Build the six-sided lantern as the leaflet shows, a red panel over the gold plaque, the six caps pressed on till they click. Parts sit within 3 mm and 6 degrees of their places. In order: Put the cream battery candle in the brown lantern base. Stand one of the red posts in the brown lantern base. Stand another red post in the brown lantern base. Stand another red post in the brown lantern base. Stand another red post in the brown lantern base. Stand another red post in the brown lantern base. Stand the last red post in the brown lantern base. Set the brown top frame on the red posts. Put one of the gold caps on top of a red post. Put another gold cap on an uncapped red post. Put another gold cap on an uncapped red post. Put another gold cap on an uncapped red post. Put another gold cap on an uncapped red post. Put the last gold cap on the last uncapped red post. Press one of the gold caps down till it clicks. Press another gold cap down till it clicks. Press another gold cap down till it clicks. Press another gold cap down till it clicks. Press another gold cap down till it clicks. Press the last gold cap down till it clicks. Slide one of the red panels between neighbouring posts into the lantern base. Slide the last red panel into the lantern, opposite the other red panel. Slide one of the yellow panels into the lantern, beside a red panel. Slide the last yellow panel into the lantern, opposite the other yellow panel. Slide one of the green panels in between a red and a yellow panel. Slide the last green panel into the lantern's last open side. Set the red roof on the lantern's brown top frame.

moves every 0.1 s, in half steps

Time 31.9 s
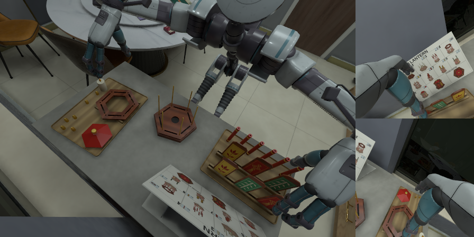C558 R451601369500600500443500418119t521486652i530630654m506630655e419597484 L579599267501600499557500582119t522514652i530370654m506370654e689607304

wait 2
L500502500
R500502500e501496504 Le505494504
Re502492507 Le508488507
L500500500
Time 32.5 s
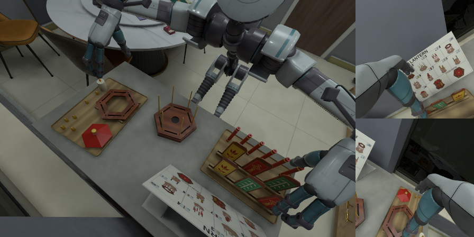C558 R451602369500600500443500418119t521486652i530630654m506630655e419596484 L579600267501600499557500582119t522514652i530370654m506370654e690606305

Re503486510 Le508486507
Re504482512 Le511482510
Re505476515 Le515474512
R500502500e504482512 Le513476511
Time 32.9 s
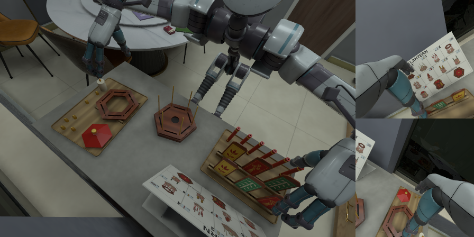C558 R451601369500600500443500418119t521486652i530630654m506630655e420593487 L579599267501600499557500582119t522514652i530370654m506370654e692602307

Re504484512 L502504501e513480511
Re503476514 Le514472514
Re505476515 Le516470514
R500502500e505476515 L500502500e514470514
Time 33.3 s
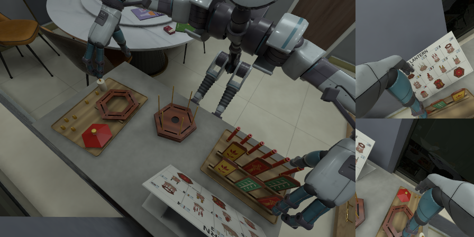C558 R451602369500600500443500418119t521486652i530630654m506630655e420589489 L579600267501600499557500582119t522514652i530370654m506370654e694597309

Re505472517 Le514468514
Re505472515 Le514468514
Re505472515 Le514466514
Re505472515 Le514464514
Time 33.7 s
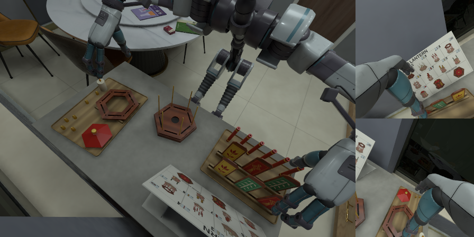C558 R451602369500600500443500418119t521486652i530630654m506630655e421583492 L579600267501600499558500582119t522514652i530370654m506370654e697591312

Re505470515 Le514464514
R500502500e505470515 L501502498e512464513
Re505466515 Le512462513
Re506468513 Le512462513
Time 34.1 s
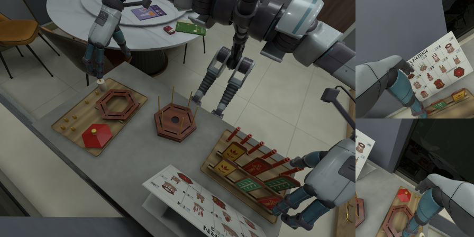C558 R451602369500600500443500418119t521486652i530630654m506630655e422577494 L579600267501600499558500582119t522514652i530370654m506370654e700584314

Re506468513 Le512462513
Re506464513 Le512458513
Re506466513 Le510460512
Re506466513 Le509460512
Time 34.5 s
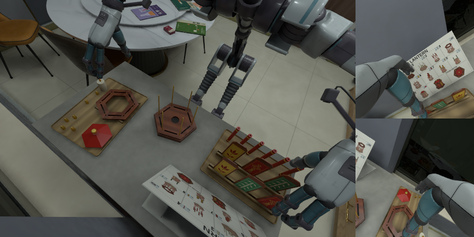C558 R451602369500600500443500418119t521486652i530630654m506630655e423570497 L579600267501600500558500582119t522514652i530370654m506370654e702576316

Re506462513 Le509456512
Re507462511 Le507460509
Re506468508 L500502500500498500500e506466508
Re507468509 Le506466508
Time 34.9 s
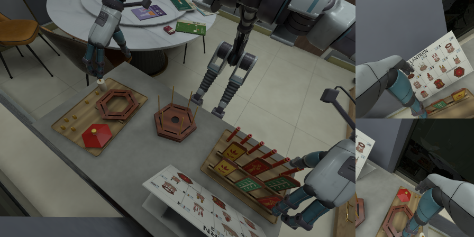C558 R452602369500600500443500418119t521486652i530630654m506630655e425563499 L579600267501600500557500582119t522514652i530370654m506370654e703568318

Re507462509 L500498500e505460510
R500500500e507464509 L500498500e505462510
R499500502e506472506 Le504472508
R497498501e504480506 Le502480505
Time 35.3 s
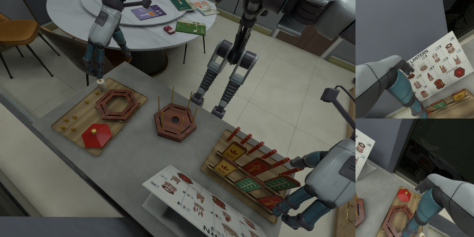C558 R452602369501600500443500418119t521486652i530630654m506630655e426556500 L579600267501600500557500582119t522514652i530370654m506370654e704561320

Re503486503 L500500500e502486505
R500494500 Le503486503
hold
Re500494500 Le501496503
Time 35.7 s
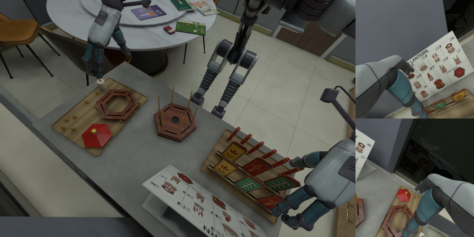C558 R452602370501600500443500418119t521486652i530630654m506630655e427555501 L579600267501600500557500582119t522514652i530370654m506370654e704559320

hold
hold
hold
hold
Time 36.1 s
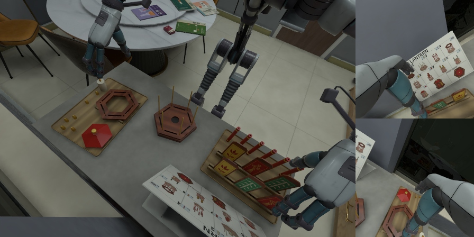C558 R452602370501600500443500418119t521486652i530630654m506630655e427554501 L579600267501600500557500582119t522514652i530370654m506370654e704558321

hold
B495497500
B483489500
B469480500
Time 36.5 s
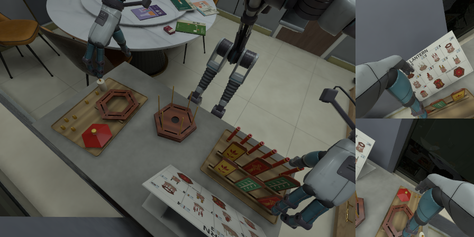C558 R452602371501600501443501418119t521486652i530630654m506630655e427554503 L579601268501600500557499582119t522514652i530370654m506370654e704558323

B459474500
B457474500
B464478500
B478487500
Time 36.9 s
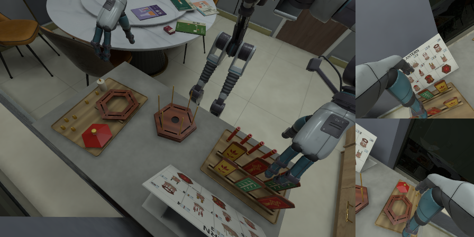C558 R453601393500600499443500418119t521486652i530630654m506630655e428554522 L581598291501600499557501582119t522514652i530370654m506370654e706558342

hold
hold
hold
hold
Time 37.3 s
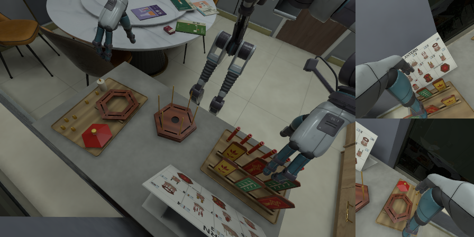C558 R453602392501600500443500418119t521486652i530630654m506630655e428554524 L581601289501600500557500582119t522514652i530370654m506370654e706558344

hold
hold
hold
hold
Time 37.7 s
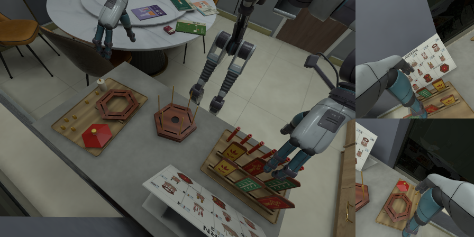C558 R453601394500600500443500418119t521486652i530630654m506630655e428554524 L581599291501600499557500582119t522514652i530370654m506370654e706558344

hold
hold
hold
hold
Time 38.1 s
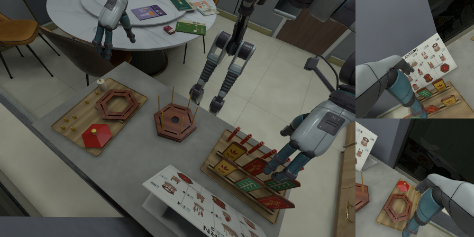C558 R453601393500600500443500418119t521486652i530630654m506630655e428554524 L581600290501600500557500582119t522514652i530370654m506370654e706558344

Ri502500500m501500500 L500500500
Ri503500500m502500500
Ri503500500m503500500
hold
